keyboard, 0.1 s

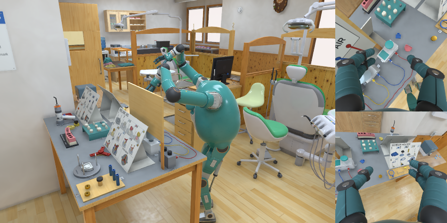R -91 299 1949, -83 56 -3, -24 -31 92, 81, tips 0 -50 146, 12 48 147, -12 48 147. L -151 465 1606, -56 83 5, 32 15 94, 72, tips 0 45 145, 12 -44 147, -12 -44 147. Base. Camera 801, 0 35 94, 100 1 0

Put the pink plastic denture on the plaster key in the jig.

L> a6 f20 w9 k2 e2 l2 x1
